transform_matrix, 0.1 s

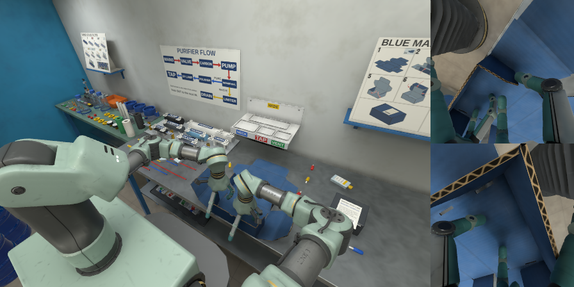R 456 -30 15, 2 4 -100, -51 86 2, 123, tips 0 -40 143, 99 58 125, -45 27 146. L 462 95 65, 0 0 -100, 38 92 0, 105, tips 0 33 147, 98 -57 127, -30 -17 147. Base. Camera 22 -254 784, 63 50 -59, 57 -82 -8
right matrix: -0.858 -0.513 0.024 0.456 -0.512 0.858 0.036 -0.030 -0.039 0.018 -0.999 0.015; gripper: 0.123; thumb: 0.000 -0.040 0.143; index: 0.099 0.058 0.125; middle: -0.045 0.027 0.146
left matrix: -0.924 0.383 0.003 0.462 0.383 0.924 0.001 0.095 -0.002 0.002 -1.000 0.065; gripper: 0.105; thumb: 0.000 0.033 0.147; index: 0.098 -0.057 0.127; middle: -0.030 -0.017 0.147
base: 0.000 0.000 0.000

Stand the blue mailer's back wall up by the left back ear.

right matrix: -0.868 -0.496 -0.001 0.457 -0.496 0.868 -0.007 -0.035 0.005 -0.006 -1.000 0.002; gripper: 0.119; thumb: 0.000 -0.040 0.144; index: 0.099 0.059 0.125; middle: -0.046 0.015 0.148
left matrix: -0.924 0.383 0.001 0.483 0.383 0.924 0.001 0.100 -0.001 0.001 -1.000 0.115; gripper: 0.104; thumb: 0.000 0.033 0.146; middle: -0.029 -0.017 0.147
